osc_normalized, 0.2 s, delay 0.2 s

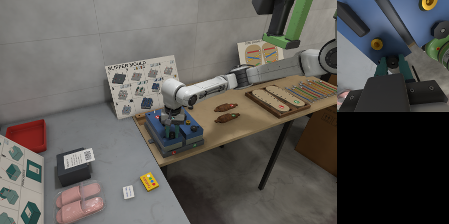R 596 463 83, 0 0 -100, -42 -91 0, 29. Base. Camera -56 762 717, 75 -32 -58, -39 -92 1

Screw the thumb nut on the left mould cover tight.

[0.000, 0.000, 0.000, 0.001, 0.001, -0.032, 0.07, 0.000, 0.000, 0.000]
